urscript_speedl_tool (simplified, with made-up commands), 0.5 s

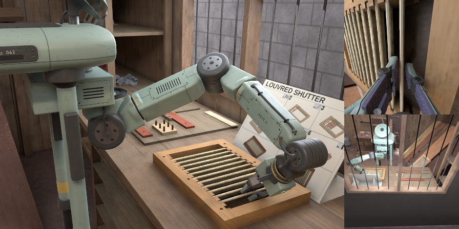R 229 507 818, -30 76 58, 35 65 -68, 14. Base. Camera 541, 0 32 95, 100 -1 0

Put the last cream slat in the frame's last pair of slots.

speedl(in_tool([-0.001, 0.000, -0.114, 0.00, 0.00, 0.00]), a=5)
rq_move(225)
set_base([0.000, 0.000, 0.000])
